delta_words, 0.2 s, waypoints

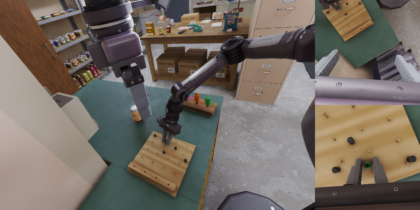R -64 651 457, -35 87 -36, -71 0 70, 20. L -74 164 235, 0 100 0, 39 0 -92, 110. Base. Camera 677, -11 64 76, 99 17 0

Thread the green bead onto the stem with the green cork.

R right 0 tipaway 0 close 20 L right 0 tipaway 0 B500500500
